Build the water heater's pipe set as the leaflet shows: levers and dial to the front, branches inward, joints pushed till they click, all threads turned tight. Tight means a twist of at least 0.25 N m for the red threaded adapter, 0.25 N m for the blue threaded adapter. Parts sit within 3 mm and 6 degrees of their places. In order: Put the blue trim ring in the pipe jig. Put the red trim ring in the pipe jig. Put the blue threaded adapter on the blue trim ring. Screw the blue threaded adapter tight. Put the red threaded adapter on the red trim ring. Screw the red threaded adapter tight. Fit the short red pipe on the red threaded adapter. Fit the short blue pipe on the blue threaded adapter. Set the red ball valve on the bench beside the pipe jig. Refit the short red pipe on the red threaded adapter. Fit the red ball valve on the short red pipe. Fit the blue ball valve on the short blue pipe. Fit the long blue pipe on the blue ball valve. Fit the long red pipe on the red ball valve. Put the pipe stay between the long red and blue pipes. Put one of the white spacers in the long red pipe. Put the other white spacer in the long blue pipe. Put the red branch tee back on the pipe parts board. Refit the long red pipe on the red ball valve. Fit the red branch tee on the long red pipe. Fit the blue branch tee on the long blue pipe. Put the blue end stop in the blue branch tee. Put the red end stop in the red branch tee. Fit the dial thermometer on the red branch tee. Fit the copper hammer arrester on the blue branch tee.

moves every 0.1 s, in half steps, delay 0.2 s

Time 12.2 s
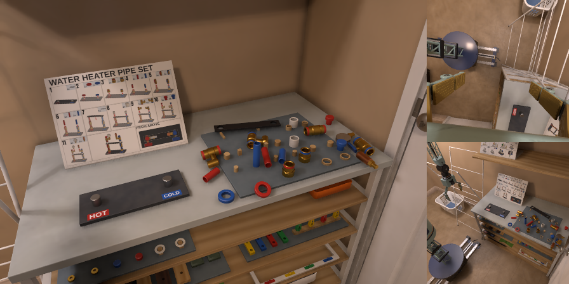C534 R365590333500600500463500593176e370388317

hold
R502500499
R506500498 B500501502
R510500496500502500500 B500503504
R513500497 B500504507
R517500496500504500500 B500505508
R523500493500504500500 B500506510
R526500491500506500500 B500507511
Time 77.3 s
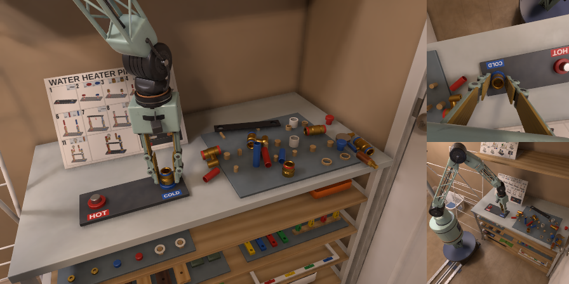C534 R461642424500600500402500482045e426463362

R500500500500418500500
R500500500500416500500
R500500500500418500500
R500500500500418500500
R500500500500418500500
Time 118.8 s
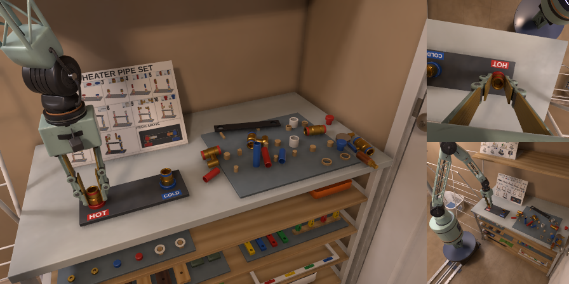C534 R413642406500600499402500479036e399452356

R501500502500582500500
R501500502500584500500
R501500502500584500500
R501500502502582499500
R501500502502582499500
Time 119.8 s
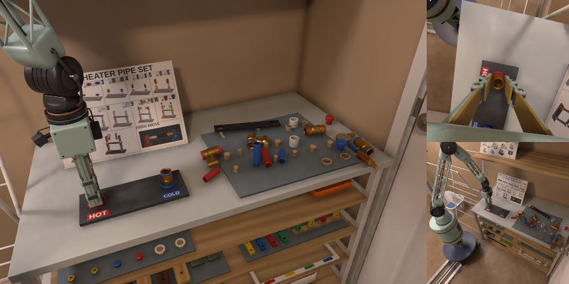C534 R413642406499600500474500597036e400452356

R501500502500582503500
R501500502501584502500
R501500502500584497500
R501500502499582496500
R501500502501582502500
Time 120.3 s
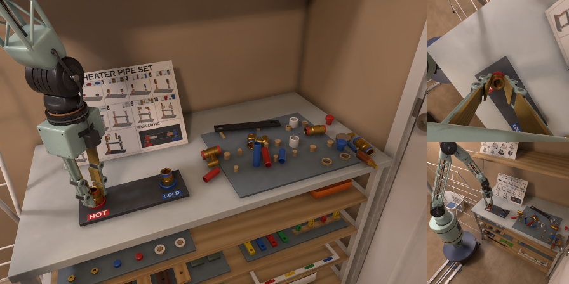C534 R413642406500600500548500588036e399452356

R501500502503584503500
R501500502500584500500
R501500502497584497500
R501500502500584500500
R500500500504574502510
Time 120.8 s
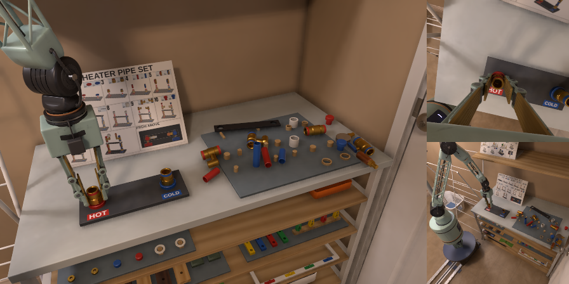C534 R413642407501600498595500531036e399452357

R501500502503544500509
hold
hold
R499500498500490500500
R499500498500460500500
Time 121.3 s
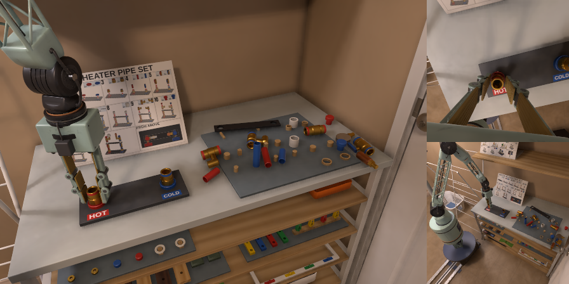C534 R413642407500600500600500497045e400452356

R500500500500430500500
R500500500500418500500
R500500500500418500500
R500500500500418500500
R500500500500418500500
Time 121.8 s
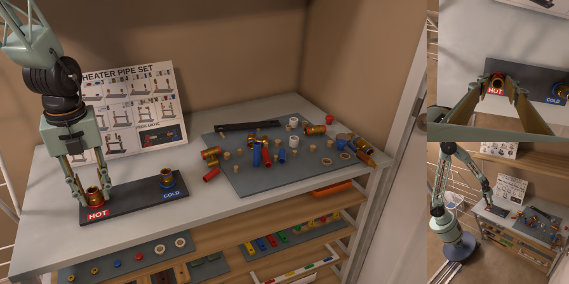C534 R413642407500600500586500552045e399452356

R500500500500418500500
R500500500500418500500
R500500500500418500500
R500500500500418500500
R500500500500418500500
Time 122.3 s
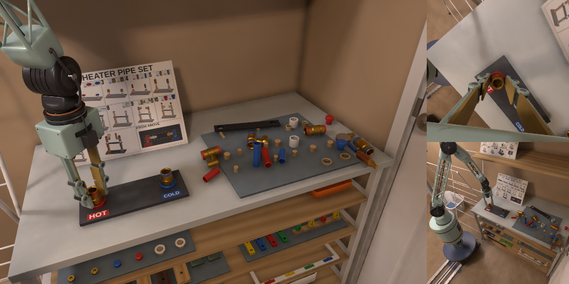C534 R413642407500600500526500596045e399452356

R500500500500418500500
R500500500500418500500
R500500500500418500500
R500500500500418500500
R500500500500418500500
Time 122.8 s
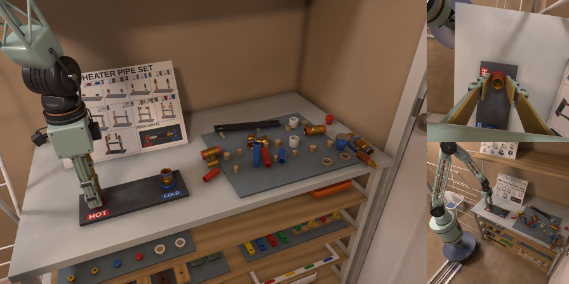C534 R413642407500600500446500584045e399452356

R500500500500418500500
R500500500500418500500
R500500500500418500500
R502500499500420500500
R502500499500418500500
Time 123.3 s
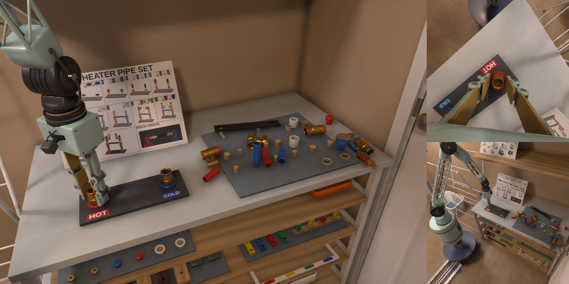C534 R413642407500600500405500531045e399452356

R500500500500418500500
R498500501500418500500
R500500500500418500500
R500500500500418500500
R500500500500418500500
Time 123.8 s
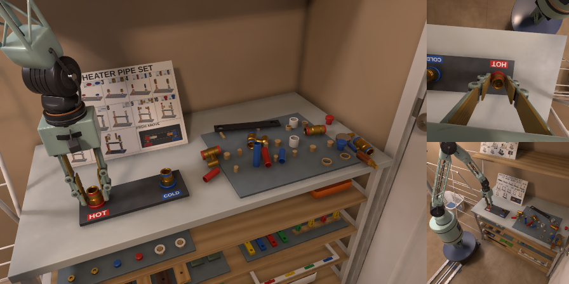C534 R413642407500600500410500457045e399452356

R500500500500418500500
R500500500500418500500
R500500500500418500500
R500500500500418500500
R500500500500418500500
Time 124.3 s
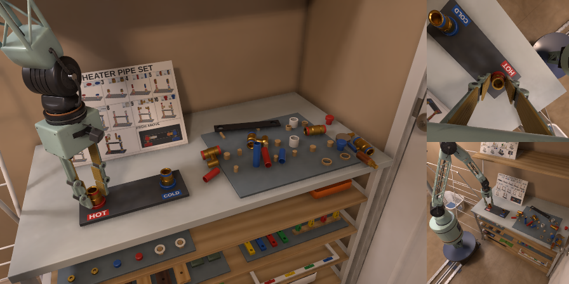C534 R413642407500600500464500407045e399452356

R500500500500420500500
R500500500501418502500
R500500500501432502500
R502500499500466500500
hold
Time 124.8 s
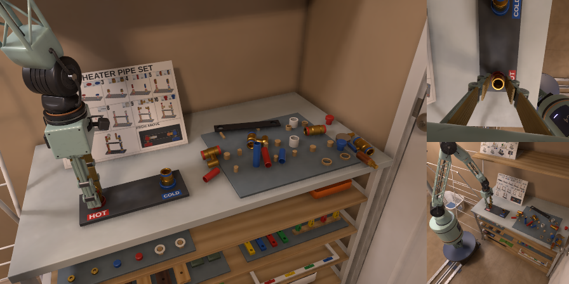C534 R413642407499600500535500406045e400452356

hold
R500500500500500500481
hold
hold
R500500500
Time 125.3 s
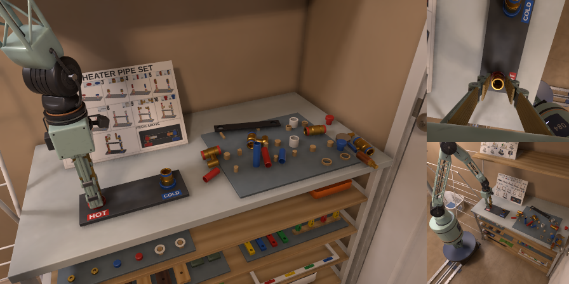C534 R413642407500600500539500408037e400452356

hold
hold
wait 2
R500500500500534500500
R500500500500568500500
R500500500500582500500
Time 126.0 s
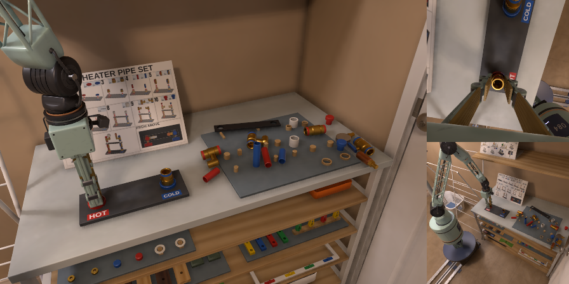C534 R413642406500600500530500405037e400452356

R500500500500582500500
R500500500500582500500
R498500501498582501500
R498500501498582501500
R500500503498582501500
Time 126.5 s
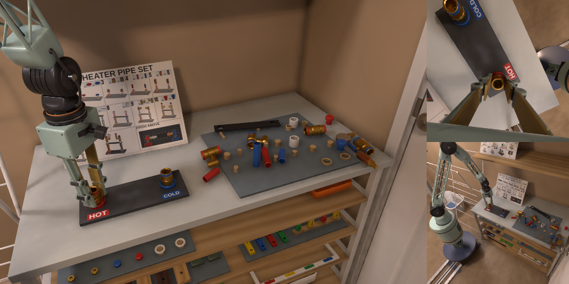C534 R413642406500600500456500410037e400452356

R500500503498582501500
R500500503498582501500
R500500503498582501500
R500500503500584500500
R500500503500584500500
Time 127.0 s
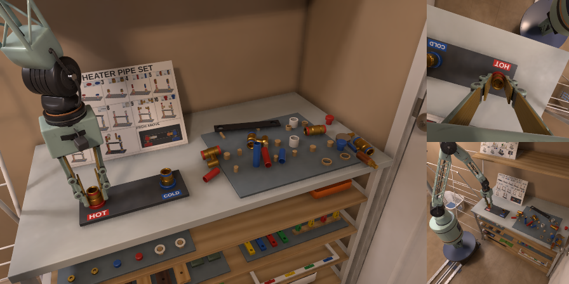C534 R413642406500600499404500472037e399452356

R501500502500582500500
R501500502500582500500
R501500502500582500500
R501500502500582500500
R501500502500582500500
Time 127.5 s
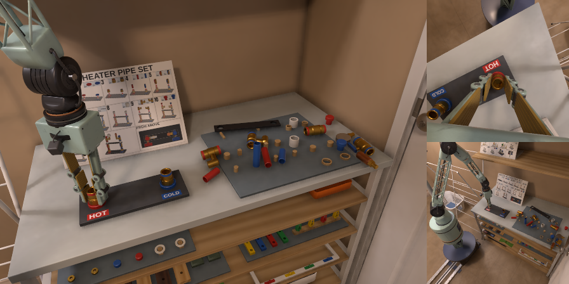C534 R413642406500600499408500539037e400452357

R501500502500582500500
R501500502500582500500
R501500502500582500500
R501500502499582498500
R501500502499582498500
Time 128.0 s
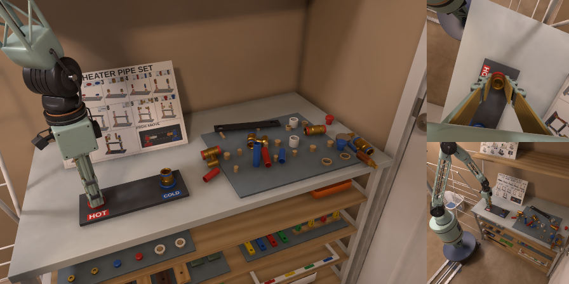C534 R413642406499600500460500592037e400452356

R501500502499582498500
R503500500500582500500
R503500500498582501500
R503500500498584501500
R503500500499584498500
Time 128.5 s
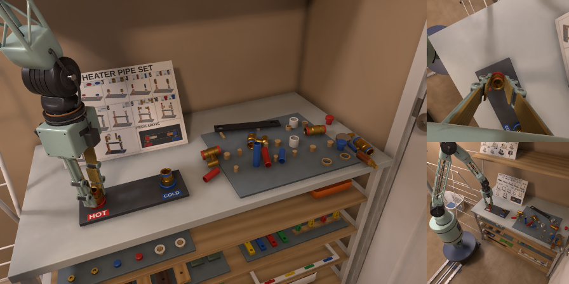C534 R413642406499600500541500591037e400452356

R503500500499582498500
R503500500500582500500
R503500500501584502500
R501500502498586501500
R500500503497586503500
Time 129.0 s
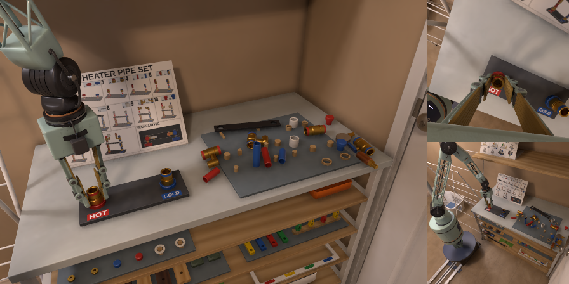C534 R413642406500600501589499546037e399452356

R503500503497576500500
R503500500503544495500
R503500500503516497500
hold
hold
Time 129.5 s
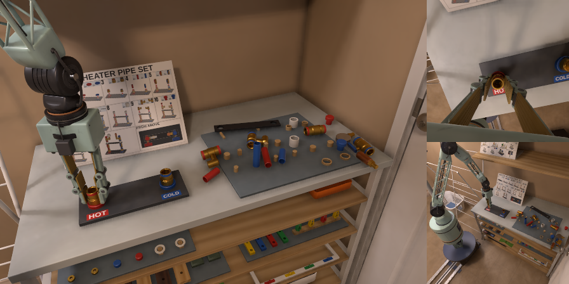C534 R413642406499600500600501497037e400452357

R503500500500500500512
hold
hold
hold
hold
hold
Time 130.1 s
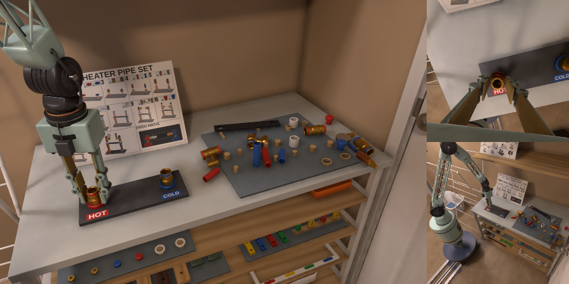C534 R413642406499600500600501497049e400452356

R500496500
R500480500
R501456502500498500500
R505430503502494499500
R514414504502484499488
R522402507502468499500
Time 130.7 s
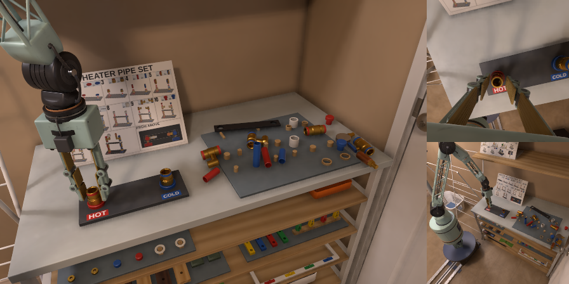C534 R413636407499600500600501498049e398448349

R530398511502452499500
R536396511503444497500
R543400513503440495500
R548402516503440495500
R555406518502438493500
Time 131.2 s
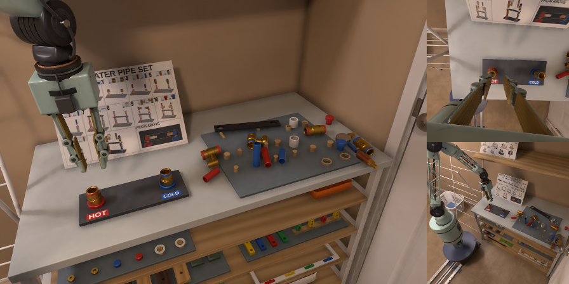C534 R422607409501600504592498539037e395438328

R564412519502438493500
R572420522501440492500
R583436526501442492500
R589454529501442492500
R591478529501444489500
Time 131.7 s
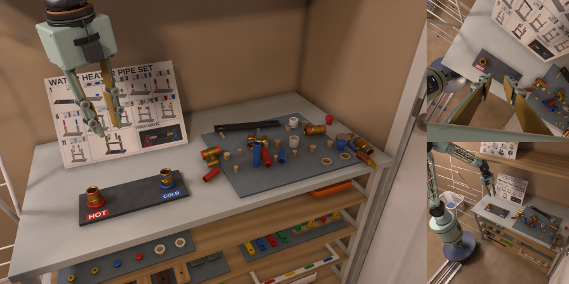C534 R437586413503600507562493578037e397435318

R591504529501446489500
R594532530501444489500
R593554528501440486500
R584572527503440485500
R573582524501440483500
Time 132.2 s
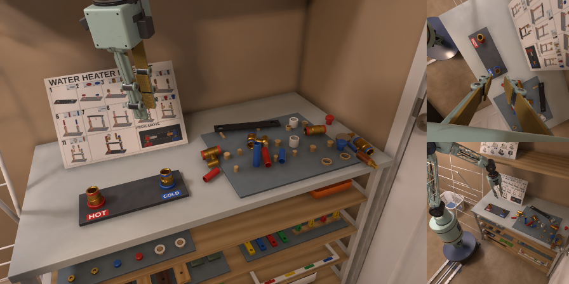C534 R460586421504599510514490598037e408440327

R567590519501440483500
R558596518500440484500
R554598517500440484500
R548602516498442483500
R543600513498446483500
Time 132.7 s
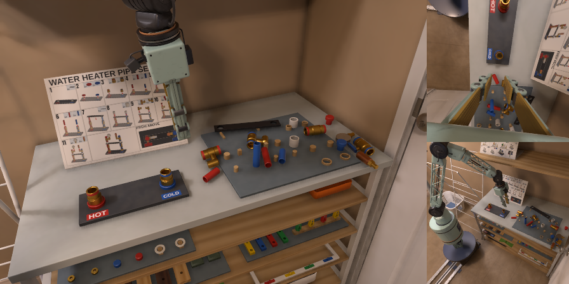C534 R479610427508599513454492589037e422450342

R536596514500454484500
R530586511501468489500
R521570509501482492500
R512550505
R505532503
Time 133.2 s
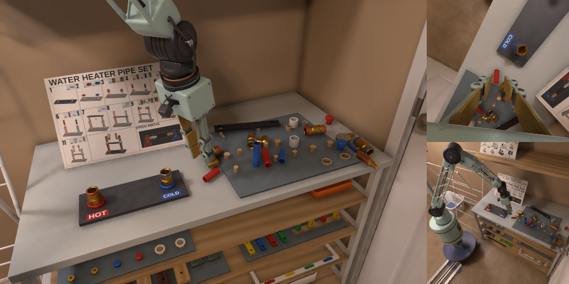C534 R488631430512598515427499568037e433461355

R503514500
hold
R500500500
hold
hold
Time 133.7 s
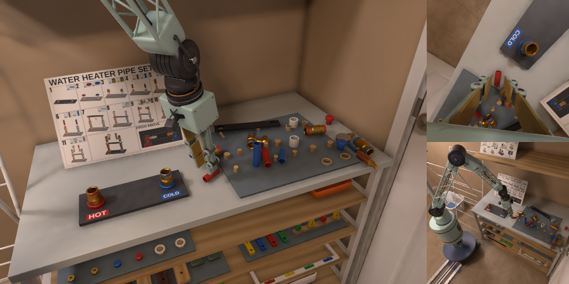C534 R489637430514598515425500567037e435463357

R503512503500498500500
R504526505
R505536506
R505534506
R505530506
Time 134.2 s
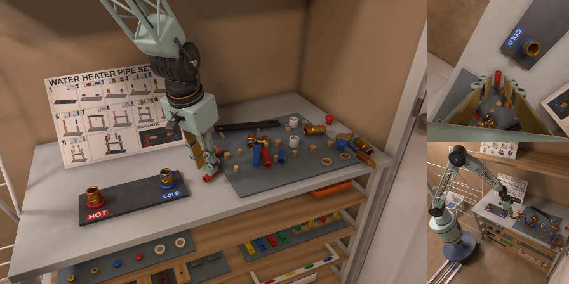C534 R489641431514598515425500566037e437465359

R504524505
R501518502
R501516502
hold
hold
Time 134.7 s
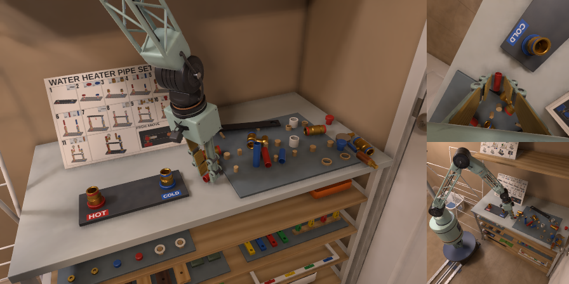C534 R490648432514598515425500566037e439469363

hold
R500500500501500502463
hold
hold
hold
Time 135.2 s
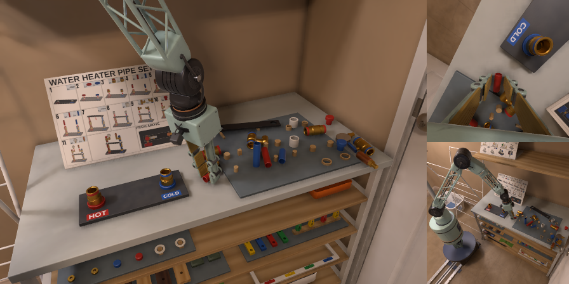C534 R490648432513598516425499566036e440469363

hold
hold
hold
hold
R500482500
R499462498498500501500
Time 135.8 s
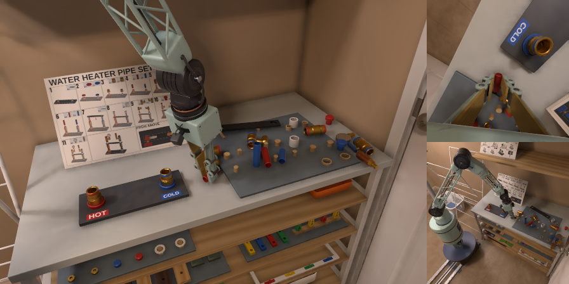C534 R490648432513598516425499566021e440469363

R486440493495506512500
R472434489490512525500
R453430482486520539500
R436436478482524550500
R425448475480526557500
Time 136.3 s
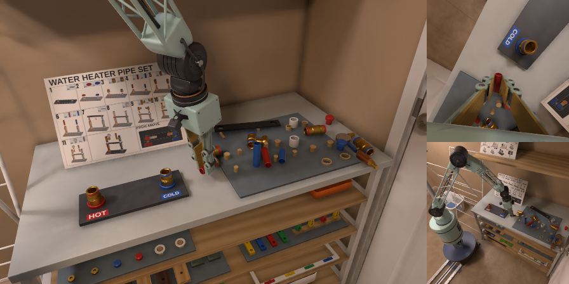C534 R487635431504599511429495571021e437463356

R417454471480526562500
R412462468480528565500
R409466468480528565500
R409474468481528564500
R406478468481528564500
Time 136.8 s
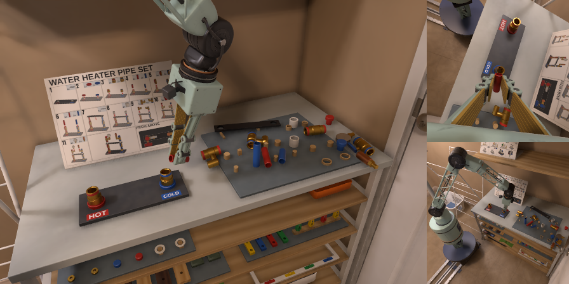C534 R466622423461592500456481588021e444467355

R407482466480528562500
R407486466480528562500
R406490465481528564500
R406496468481528564500
R410504469481528561500
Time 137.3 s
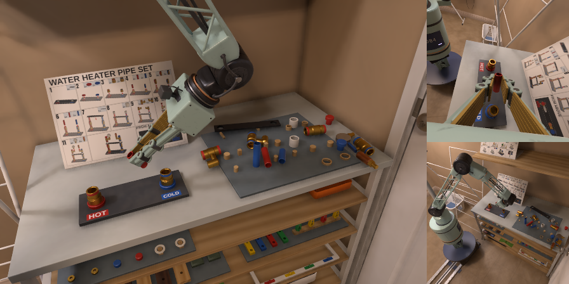C534 R442617414422562503490483598021e457476357

R417510471482526555500
R430520474486520541500
R446528478491512526500
R467530486496504514500
R486528493
